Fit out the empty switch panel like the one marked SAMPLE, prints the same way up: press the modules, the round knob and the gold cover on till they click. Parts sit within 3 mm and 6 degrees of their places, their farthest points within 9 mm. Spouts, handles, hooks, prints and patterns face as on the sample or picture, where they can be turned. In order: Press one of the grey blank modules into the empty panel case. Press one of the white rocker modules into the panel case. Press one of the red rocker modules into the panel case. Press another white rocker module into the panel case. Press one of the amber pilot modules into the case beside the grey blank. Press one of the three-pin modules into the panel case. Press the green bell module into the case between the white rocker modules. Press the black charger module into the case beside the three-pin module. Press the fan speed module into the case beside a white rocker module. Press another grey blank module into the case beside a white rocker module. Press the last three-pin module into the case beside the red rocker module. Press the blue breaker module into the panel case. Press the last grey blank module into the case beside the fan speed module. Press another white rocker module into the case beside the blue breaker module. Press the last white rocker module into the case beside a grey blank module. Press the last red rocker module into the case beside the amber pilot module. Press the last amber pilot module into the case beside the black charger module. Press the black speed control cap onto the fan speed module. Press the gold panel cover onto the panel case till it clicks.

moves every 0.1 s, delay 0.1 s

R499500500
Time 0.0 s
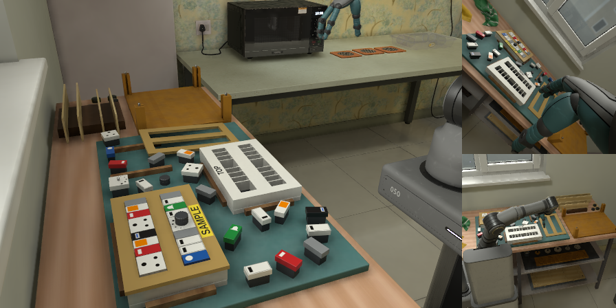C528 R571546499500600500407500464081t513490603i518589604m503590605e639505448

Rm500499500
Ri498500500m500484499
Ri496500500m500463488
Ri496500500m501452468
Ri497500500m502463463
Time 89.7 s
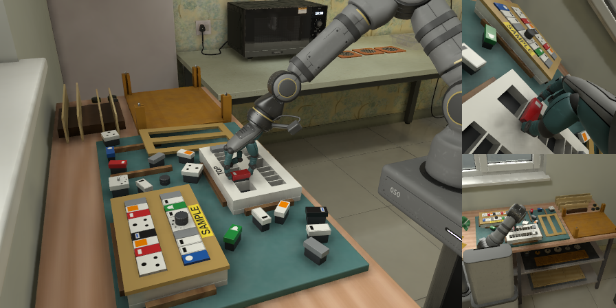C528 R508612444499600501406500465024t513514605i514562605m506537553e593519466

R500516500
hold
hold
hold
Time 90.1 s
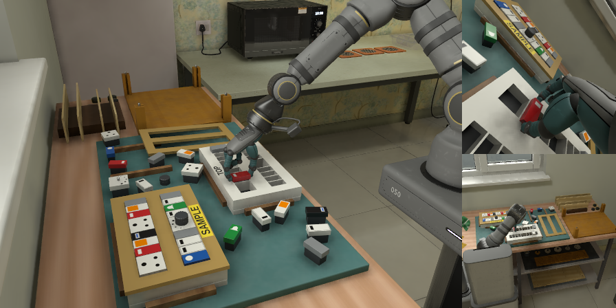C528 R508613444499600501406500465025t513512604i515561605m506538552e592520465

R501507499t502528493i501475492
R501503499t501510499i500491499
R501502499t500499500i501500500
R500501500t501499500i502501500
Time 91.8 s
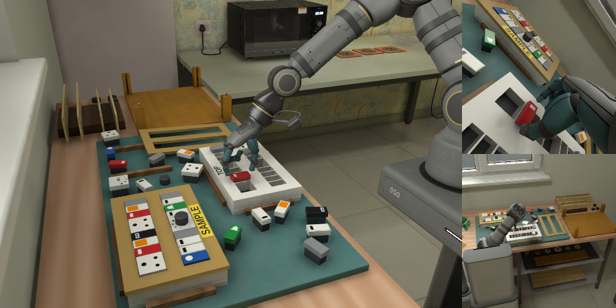C528 R508610444500600501407500464025t513513605i513564605m506536562e595518465

Rt500511500i500495500
Rt500503500i500495500
R500501500t500503500
R500505500t500502499i501495499
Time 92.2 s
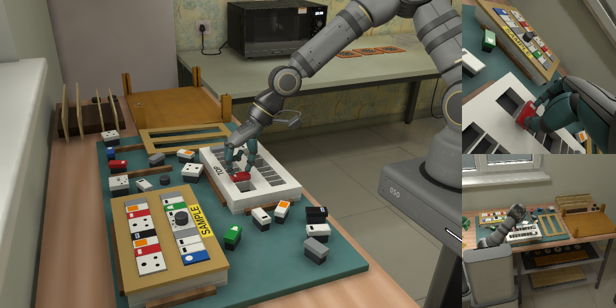C528 R508610444500600500407500464012t513522605i513556605m506536562e595518466

R500510500t501512497i502487497m500500498
R500512500t500501500i500498500m500500501
R501514500t500506499i501492498m500500499
R501513500t500506499i501493498m500500497
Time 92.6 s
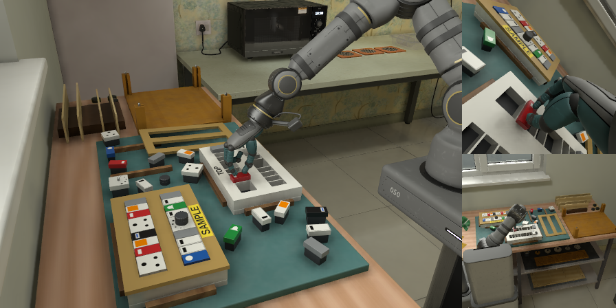C528 R508611444499600500407499464004t513527603i513551604m506536562e595519466

Rt500504499i500496499m500500497
R501509500t500501500i500499500m500500497
R499501500t500499501i500503501m500500497
R500498500t500498501i499504501
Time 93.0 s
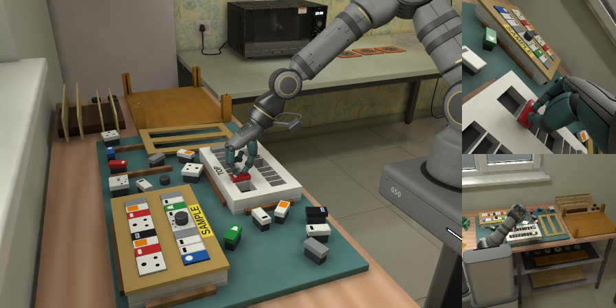C528 R508611444500600500407500464000t513529603i514547603m506536558e594519466

Rt500497501i499505501m500500499
R500498499i499505501m500500501
Rt500497501m500500502
Rt500496501i500504501m499500505
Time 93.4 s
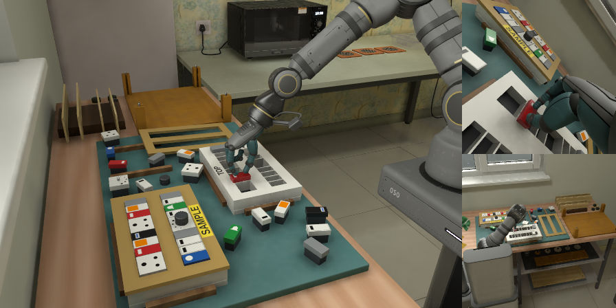C528 R508610444500600500407500464005t513527604i513552604m506536557e595519466

hold
Rm500500504
Rm500500502
Rt500498500i500502500
R500498500500501500500t500493500i500507500
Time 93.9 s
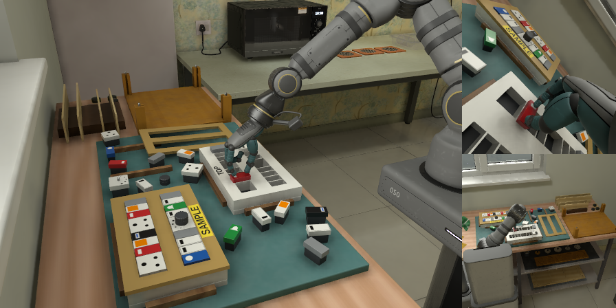C528 R508610444500600500407500464010t513523604i513555605m505536562e595519466

R500496500500502500500t500487500i500512500
R500495499500505500500t500486500i500514500
R500495498500510500500
R500496497500515500500
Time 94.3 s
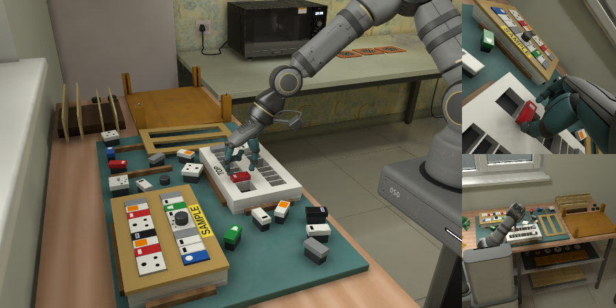C528 R508609443500600500405500469030t513510604i513569605m505536562e595517464

R501497496500520500500
R501497495500523500500
R502497493500525500500t500499500
R502496492500525500500
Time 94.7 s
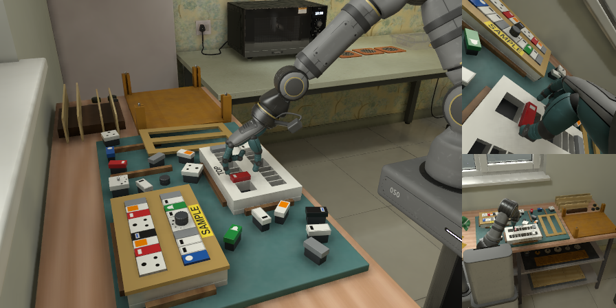C528 R509609442501600500400501492033t513508604i513571605m505536562e593510449

R502496492500525500500
R502496491500525500500
R502496490501525500500
R502496489501525500500e500500442
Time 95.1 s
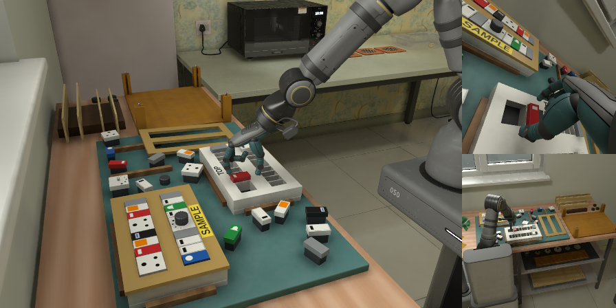C528 R510608439501600499402501519034t513507604i513571605m505536562e592507430

R503496488501525501500
R503497487501525501500
R504497485501525501500
R504497482501526500500
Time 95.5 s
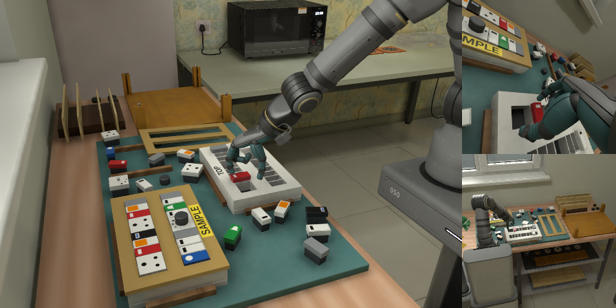C528 R511607435500600499411501545034t513507604i513571605m505536562e593508413

R505498479501526500500
R506499476501526500500
R508500473501525500500
R509501468500525500500
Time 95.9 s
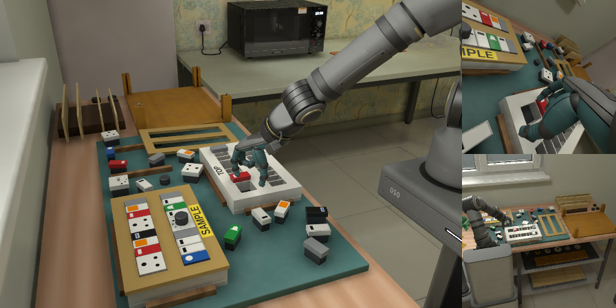C528 R513607428500600500427500569034t513507604i513571605m505536562e595512401

R511502464500525500500
R511504463500523500500
R511507465500519500500e504512480
R508509473500513500500
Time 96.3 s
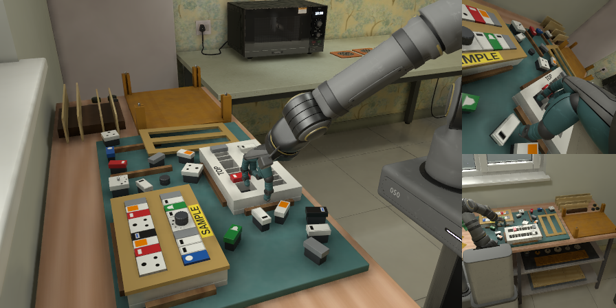C528 R517608417500600500447500585034t513507604i513571605m505536562e598516392

R505508484500508500500
R502506493
hold
hold
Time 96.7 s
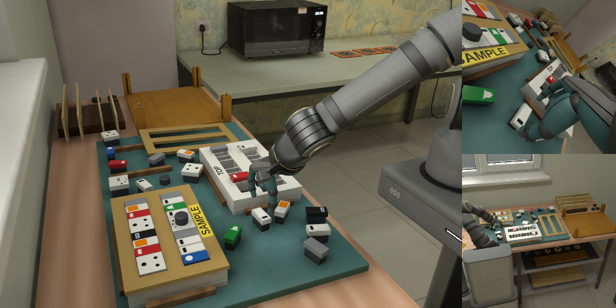C528 R519610412500600500454500589034t513507604i513571605m505536562e598518390

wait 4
R500500502
hold
hold
hold
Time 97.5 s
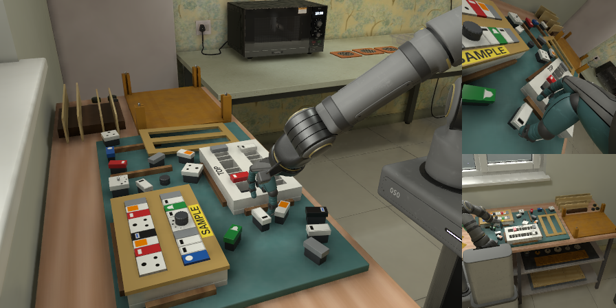C528 R519610413500600500453500589034t513507604i513571605m505536562e597518390

hold
R499501500500501499500
R499503500
R499508501
R499511501
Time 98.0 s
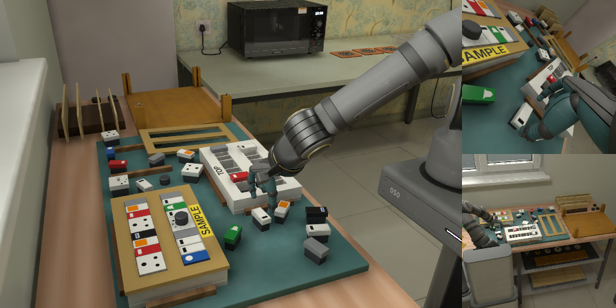C528 R518611413500600500454500589034t513507604i513571605m505536562e597519389

R500514501
R500515501
R500514501
R500511500
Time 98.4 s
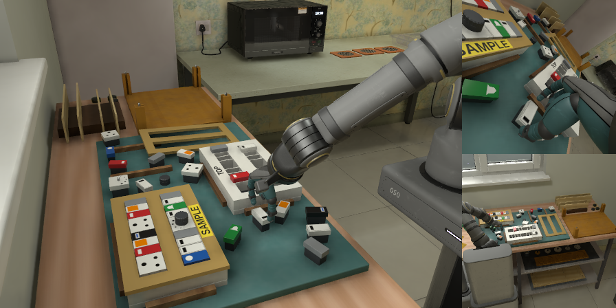C528 R518615413500600500454500589034t513507604i513571605m505536562e595521388

hold
R500503500
hold
hold
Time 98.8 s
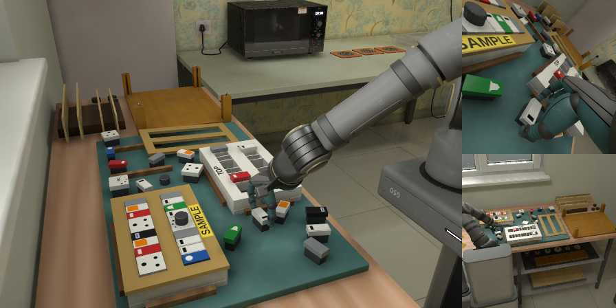C528 R519617413500600500454500589034t513507604i513571605m505536562e594522387

hold
Rt500506500i500495500
hold
Ri500495500
Rt500504500i500495500
Rt500504500
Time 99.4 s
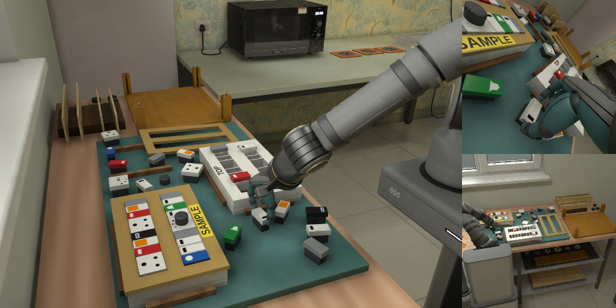C528 R519617413500600500454500589026t513512604i513566605m505536562e594522387

Rt500502500i500497500
Rt500508499i500492499m500500498
Rt501514498i501487498m500500497
R499497501t501515498i501486498
R500492501t501516497i502485497m500500497
R500483501m500500497
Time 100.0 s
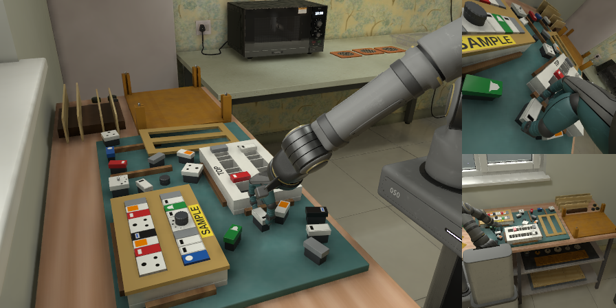C528 R518617413500600500454500589024t513514604i513564605m505536559e595521388

R500472501500501500500
R500466503500506500500i501484497m500500497
R499466508500513500500
R499472515500520500500
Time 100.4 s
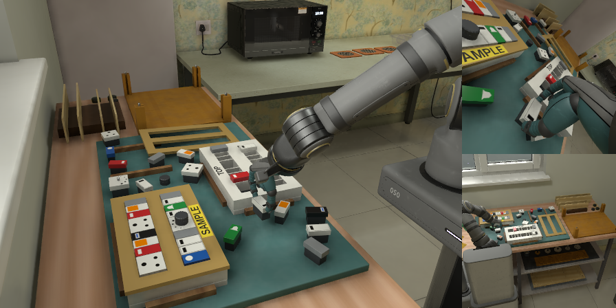C528 R519607414500600500459500591024t513514604i513564605m505536556e597517390

R499480522500524500500m500500498
R500487527500525500500
R500492531500526500500
R500495532500526500500m500501499
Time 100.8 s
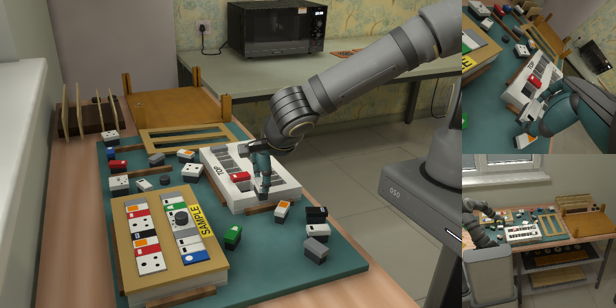C528 R518602421500600500484500599024t513514604i513564605m505536554e594518392

R500497533500526500500
R500499534500525500500
R500500534500525500500
R500500533500525500500
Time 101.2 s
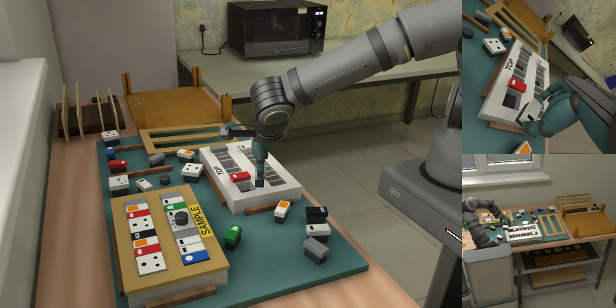C528 R518601432500600500513500599024t513514604i513564605m505537553e588521393

R500500533500526500500
R500500533500526500500
R500500533500526500500
R500500533500526500500
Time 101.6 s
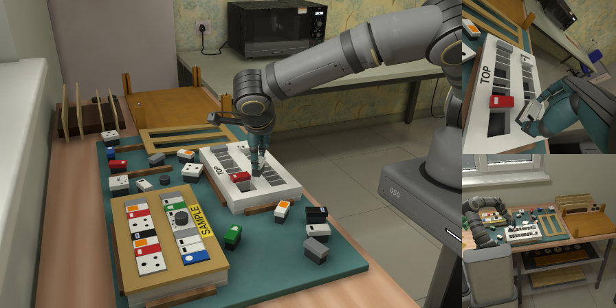C528 R518601443500600500544500590024t513514604i513564605m505537553e580526396

R500500533500525500500
R500500534500526500500
R500500533500525500500
R500500533500526500500
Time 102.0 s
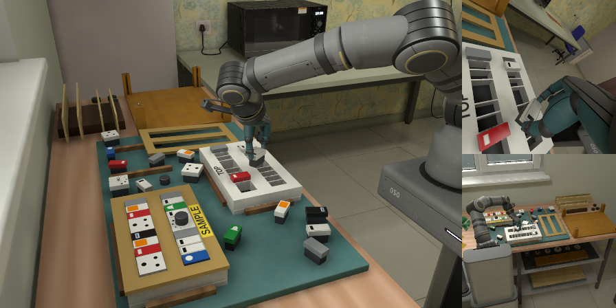C528 R518601453500600500565500576024t513514604i513564605m505537553e572530403

R500500533500525500500
R500501533500526500500
R500502533500525500500
R500504530500524500500
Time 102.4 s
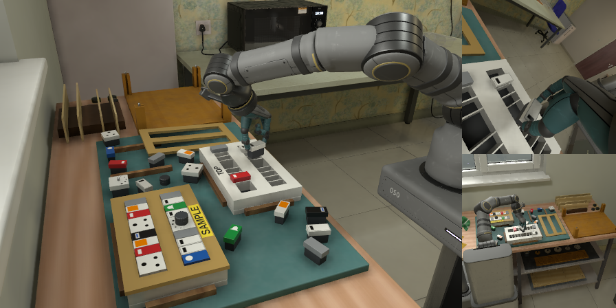C528 R518602463500600500584500555024t513514604i513564605m505537553e565536412

R500505526500521500500
R500506519500516500500
R500505512500510500500
R500504506500505500500
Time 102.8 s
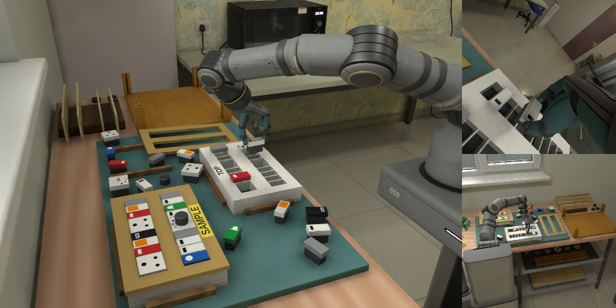C528 R518603470500600500593500537024t513514604i513564605m505537553e561541420

hold
R500501501500501500500
hold
hold
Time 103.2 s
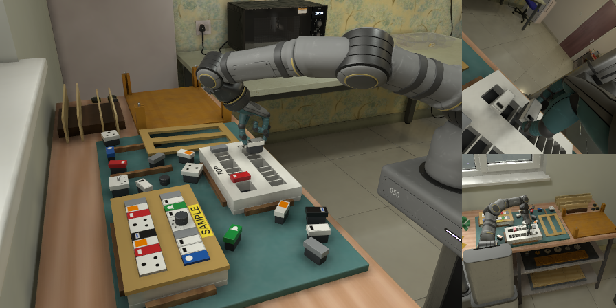C528 R518604471500600500594500535024t513514604i513564605m505537553e561542421

R500499500
hold
hold
hold
R500499499
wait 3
R501501500
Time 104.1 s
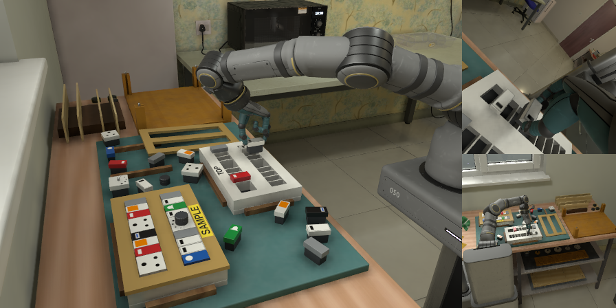C528 R518604471500600500594500535024t513514604i513564605m505537553e561542421

R501503500501500499500
R501506500
R501508500
R500510500
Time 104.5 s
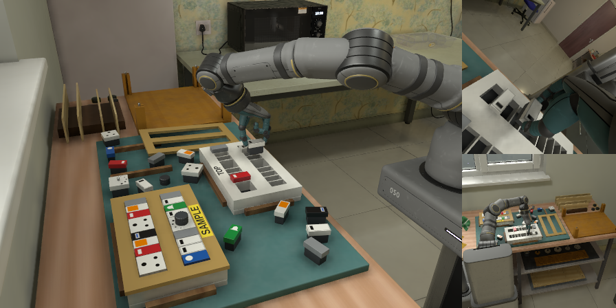C528 R518605471501600501594499535024t513514604i513564605m505537553e561542420

R500511500
R500510500
R500508500
R500505500t500515497m500501499
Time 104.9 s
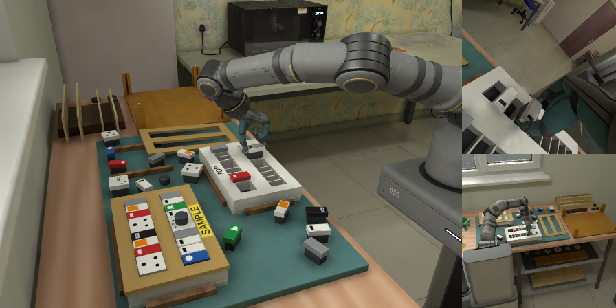C528 R518609471501600501594499535024t513514604i513564605m505537553e560544420

hold
hold
hold
R500502500t501525494i503477494m500499501
R500504500t502535489i504467488
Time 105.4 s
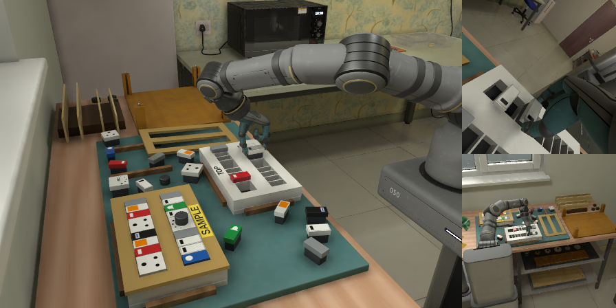C528 R518609471501600501594499535024t512514604i514563605m505538553e560544420

R500506500t503535488i504467487
R500507500t503536488i503466487
R500510500t504536487
R500511500m500501499
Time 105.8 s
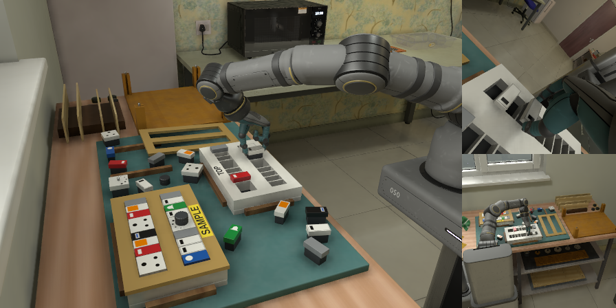C528 R518610470501600501594499535023t512514604i514563605m505537553e560545420

R500513500
R500511500
R500512500
R500514500
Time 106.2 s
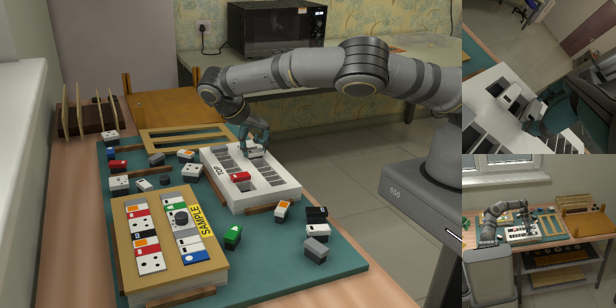C528 R518612470500600501594499535024t512515604i514563605m505538552e559545421

hold
hold
hold
hold
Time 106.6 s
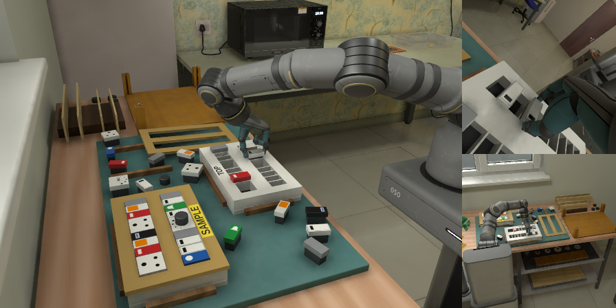C528 R518613470501600501594499535024t512515604i514563605m505538552e559546421

hold
R500505500t503527493i502473492
R500502500t500510499i500491499
R500501500t500499500i500501500
Rt500499500i500501500
R500501500t500499500i500502500
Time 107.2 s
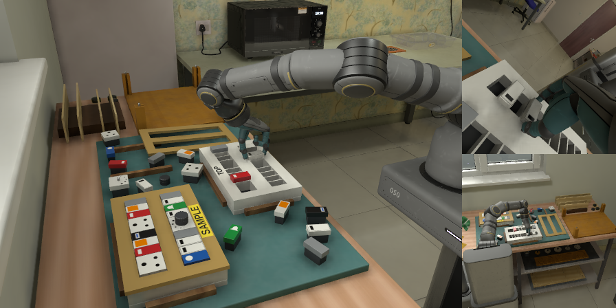C528 R518613470501600501594499535027t512512604i514565605m505538552e559546421

R500500500t500498500i500502500
R500496500t500494500i500505500m500499502
R500491500500499500500t500492500i499507500m500499505
R501486497500498500500t500494500i499505500m500498506
R502483491500495500500t500499500i499501500m500499506
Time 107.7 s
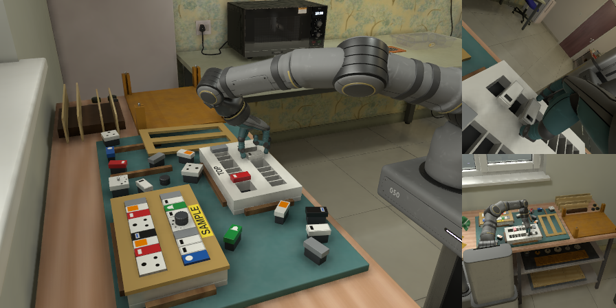C528 R518611470501600500593499536036t512506604i513572606m505537557e560545420

R505485477500489500500m500500505
R508488463499483500500
R511493451499479500500t500501500m500500502
R512497445499477500500
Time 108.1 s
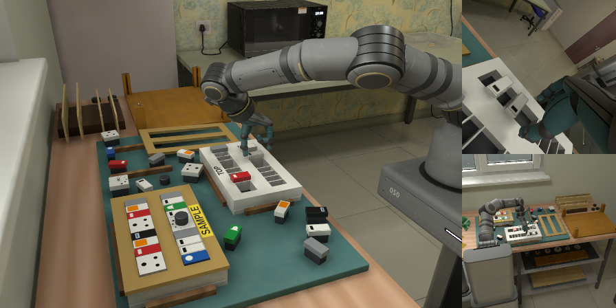C528 R520607461500600500587500549035t512507604i513571606m505537561e565537410

R513499443500476500500m500500501
R513499443500475500500
R513499443500475500500
R512499443499476500500
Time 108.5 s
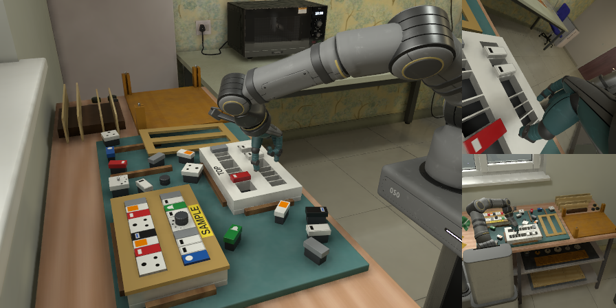C528 R525607443500600500571500571035t512507604i513571606m505537562e576529398

R512501444499476500500
R512502446500477500500
R510506453500480500500
R508508463500484500500
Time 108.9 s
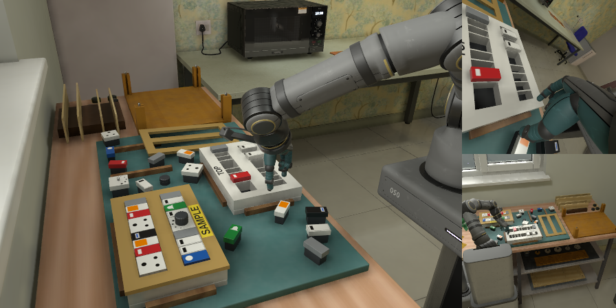C528 R529607425500600500550500587035t512507604i513571606m505537562e587525390

R505508476499489499500
R502507488499493499500
hold
R500503499500498500500
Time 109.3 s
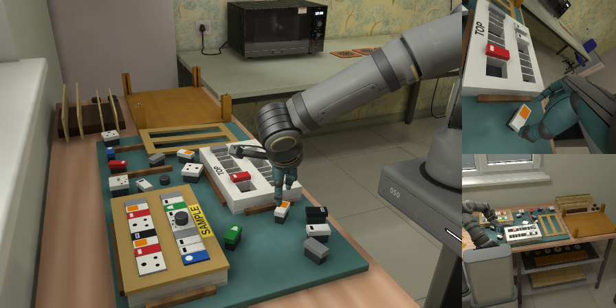C528 R530610419500600499541501591035t512507604i513571606m505537562e590524388

hold
R500500500
hold
hold
hold
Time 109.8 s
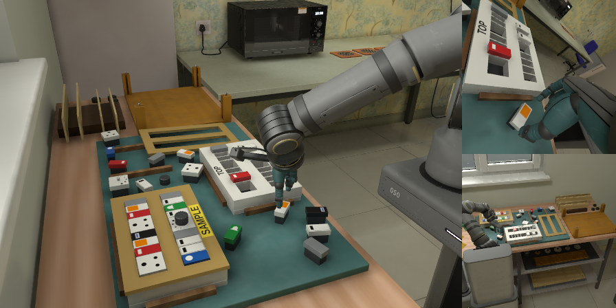C528 R530610419500600499540501592035t512507604i513571606m505537562e590524388

hold
R499500501
hold
R499501501
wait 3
R499501500500501500500
R499503500501502500500
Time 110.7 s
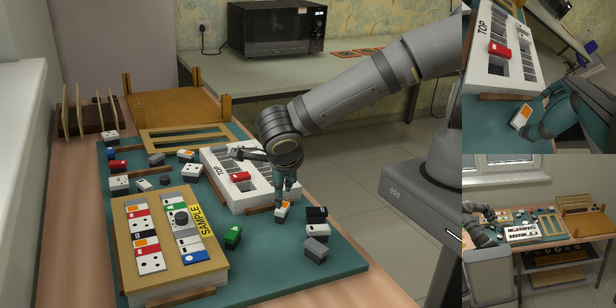C528 R530610419500600499540501592035t512507604i513571606m505537562e590524388

R499507500
R500511500
R500514501
R500515501
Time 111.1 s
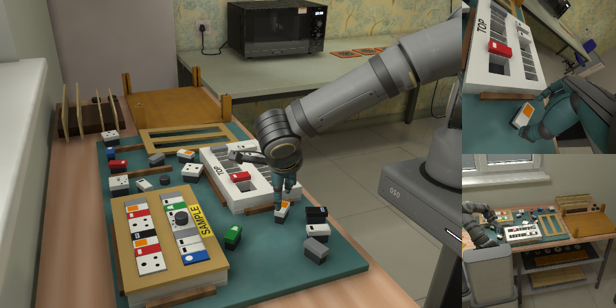C528 R530613419500600500542500591035t512507604i513571606m505537562e588526387

R500513501
R500510500
R499506500
hold
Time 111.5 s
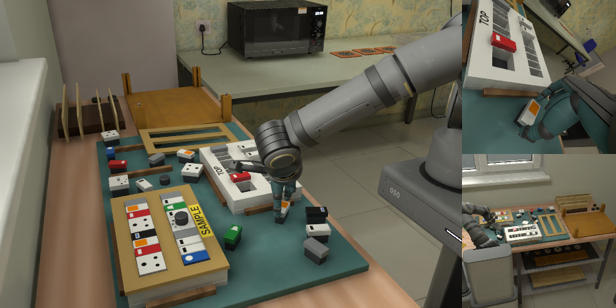C528 R530617419500600500542500591035t512507604i513571606m505537562e587528386

hold
R500500501
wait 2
Rt500505500i500496500
hold
Rt500505500i500496500
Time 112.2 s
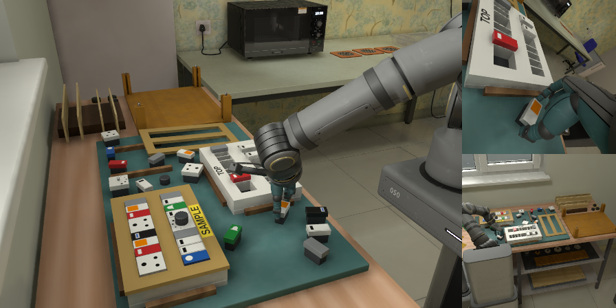C528 R530617419500600500542500591032t512509604i513569606m505537562e587528386

Rt500504500i500495500
Rt500504500i500495500
Rt500504500i500495500
Ri500496499
Rt501510499i501490498m500500498
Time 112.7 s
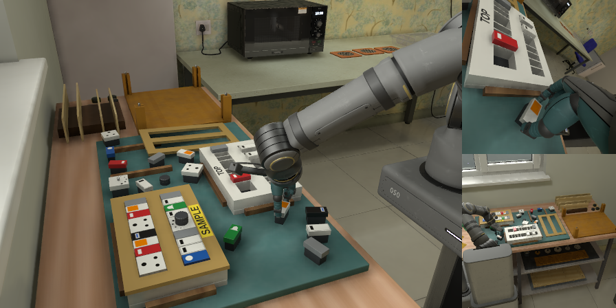C528 R530617419500600500542500591026t513512605i513565606m505537562e587528386

Rt501515497i501486497m500500497
hold
R500497500t501517497i501485497m500500497
R500492500t501516497i502485497m500500497
